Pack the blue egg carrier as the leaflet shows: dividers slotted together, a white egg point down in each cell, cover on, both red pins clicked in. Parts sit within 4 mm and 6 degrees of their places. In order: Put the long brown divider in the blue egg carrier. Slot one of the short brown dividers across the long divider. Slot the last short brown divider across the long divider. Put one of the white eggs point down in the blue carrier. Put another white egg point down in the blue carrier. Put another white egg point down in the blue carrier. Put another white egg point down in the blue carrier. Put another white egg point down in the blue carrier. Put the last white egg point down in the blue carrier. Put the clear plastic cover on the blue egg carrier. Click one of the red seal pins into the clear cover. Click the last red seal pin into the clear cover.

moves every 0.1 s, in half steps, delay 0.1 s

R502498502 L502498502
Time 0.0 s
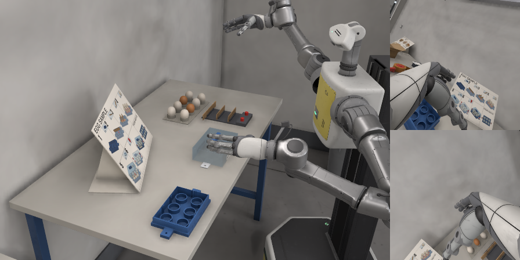C529 R542618693414535462460503592104t509490633i525612635m507613635r489613631e613622768 L527668538441526576580527553104t509510633i525388635m507387635r489387631e651688473

R502494502 L502494502
R502484502e498484500 L502482500e498484500
R504468500e498468500 L502466500e498468500
R504454500e498458498 L504454502e498456500
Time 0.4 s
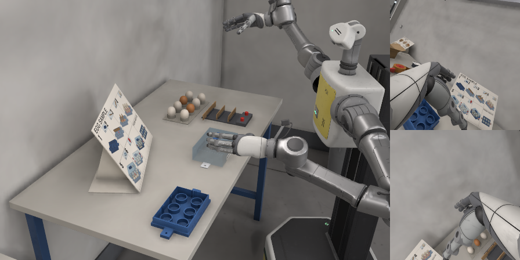C529 R541616694415535462460503592104t509490633i525612635m507613635r489613631e613621768 L526665538441526576580527553104t509510633i525388635m507387635r489387631e651686473

R504448502e498458498 L504448502e498452498
R502450502e498458498 L502448502e496452498
R502456502e498460500 L502454502e498456500
R502460502e498460500 L502460500e498460500
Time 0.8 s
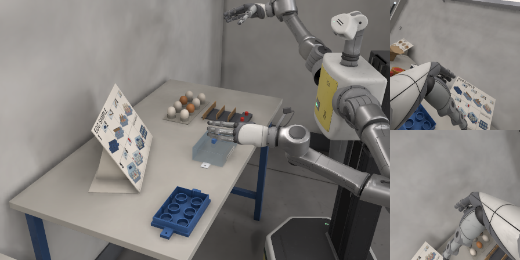C529 R542606693415535462460503592104t509490633i525612635m507613635r489613631e613612768 L527656538441526576580527553104t509510633i525388635m507387635r489387631e651676473

R502460502e498460500 L502458500e498460500
R502458502e498460500 L502458502e498460500
R504458502e498458500 L504456502e498460500
R504458502e500456500 L504458502e498460500
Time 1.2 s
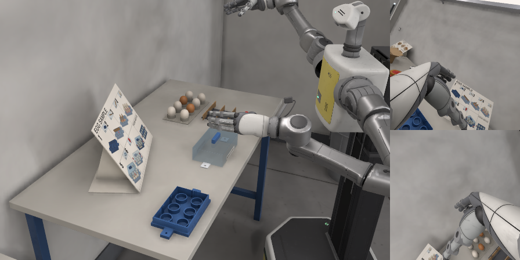C529 R542597694415535462460503592104t509490633i525612635m507613635r489613631e612603768 L527646538441526576580527553104t509510633i525388635m507387635r489387631e651667473

R502464502e500458500 L502464500e498466502
R502478500e500470502 L502478500e498478502
hold
hold
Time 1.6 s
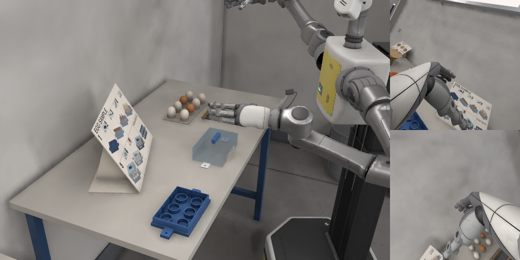C529 R542591693415535462460503592104t509490633i525612635m507613635r489613631e613595768 L527640538441527576580527553104t509510633i525388635m507387635r489387631e651660473

hold
hold
hold
B500502500
B502510498
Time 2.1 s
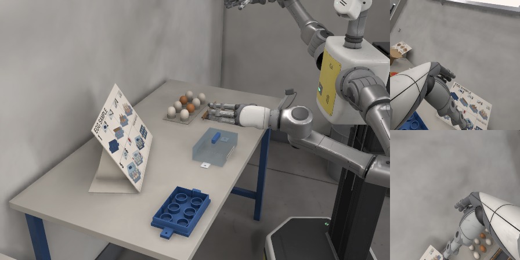C529 R542591693415535462460503592104t509490633i525612635m507613635r489613631e613595768 L527640538441526576580527553104t509510633i525388635m507387635r489387631e651660473

B504521496
B507532494
R501496486 B509543492
B511552490
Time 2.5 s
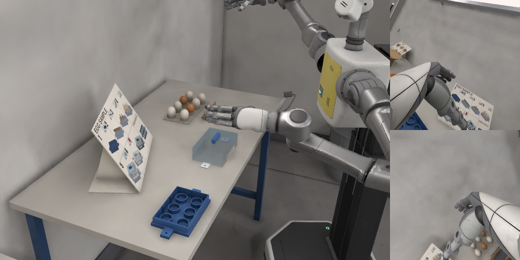C529 R541591686414535463461503592104t509490633i525612635m507613635r489613631e612595761 L524640531442527577581527552104t509510633i525388635m507387635r489387631e648660466

B512558489
B513562488
B514565487
B514565487
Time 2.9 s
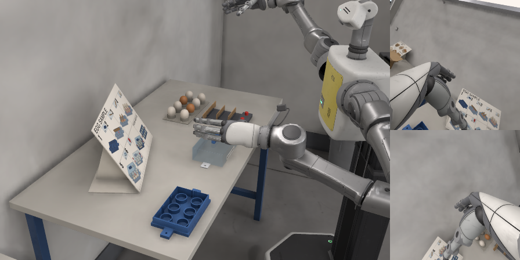C529 R537591664413535466465503593104t509490633i525612635m507613635r489613631e612595738 L515640509444526579583527549104t509510633i525388635m507387635r489387631e638660442

B513563488
B512558489
L504496504 B511551490
B509543492
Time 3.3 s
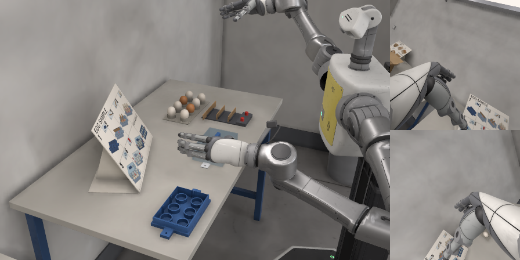C529 R533591641412535469468502595104t509490633i525612635m507613635r489613631e610595714 L505641488447526581584527546104t509510633i525388635m507387635r489387631e625660417

B507533494
B504521496
B502509498
hold
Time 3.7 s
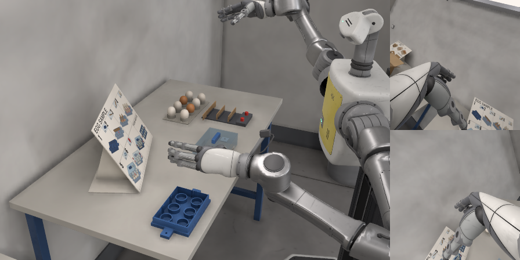C529 R531591631411535471470502595104t509490633i525612635m507613635r489613631e610595700 L500641478449526582585527545104t509510633i525388635m507387635r489387631e618660403

hold
hold
hold
hold
